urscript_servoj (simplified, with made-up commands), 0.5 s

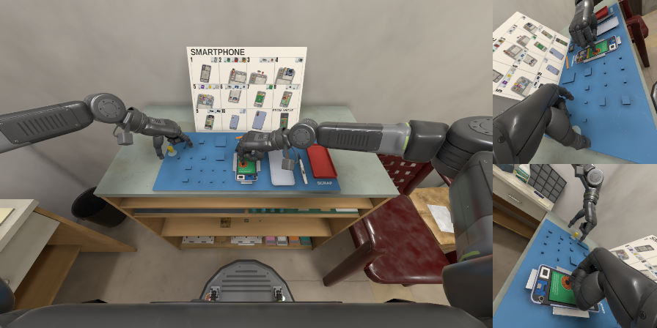R joints 89 38 -105 103 107 -19 -28, 459 11 34, 9 33 -94, 25 91 34, 0, tips 21 44 80, 17 48 124, 6 43 74, -10 40 66, -22 38 60. L joints 103 61 -112 99 113 -44 -33, 486 240 53, 0 0 -100, -50 87 0, 59, tips 15 4 124, 15 -97 125, 7 -44 74, -10 -40 66, -21 -39 60. Torso joints 291. Base. Head 0 50. Camera 90 1 494, 61 0 -79, 0 -100 0
right: servoj([1.5502, 0.6634, -1.8290, 1.7892, 1.8716, -0.3284, -0.4838])
right: rq_move(255)
right: set_thumb([0.021, 0.044, 0.080])
right: set_index([0.017, 0.048, 0.124])
right: set_middle([0.006, 0.043, 0.074])
right: set_ring([-0.010, 0.040, 0.066])
right: set_little([-0.022, 0.038, 0.060])
left: servoj([1.8034, 1.0576, -1.9549, 1.7307, 1.9760, -0.7604, -0.5808])
left: rq_move(97)
left: set_thumb([0.015, 0.004, 0.124])
left: set_index([0.015, -0.097, 0.125])
left: set_middle([0.007, -0.044, 0.074])
left: set_ring([-0.010, -0.040, 0.066])
left: set_little([-0.021, -0.039, 0.060])
set_torso([0.291])
set_base([0.000, 0.000, 0.0000])
set_head([-0.0016, 0.8744])

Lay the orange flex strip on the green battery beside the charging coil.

right: servoj([1.5763, 0.6696, -1.8238, 1.8033, 1.8717, -0.3440, -0.4605])
right: set_thumb([0.022, 0.045, 0.080])
right: set_index([0.017, 0.049, 0.124])
right: set_ring([-0.010, 0.040, 0.067])
left: servoj([1.8241, 1.0529, -1.9630, 1.7461, 1.9481, -0.7516, -0.5143])
left: rq_move(122)
left: set_thumb([0.015, -0.004, 0.123])
left: set_index([0.015, -0.087, 0.120])
left: set_ring([-0.010, -0.041, 0.066])
left: set_little([-0.022, -0.039, 0.059])
set_base([0.000, 0.000, -0.0002])
set_head([-0.0039, 0.8723])
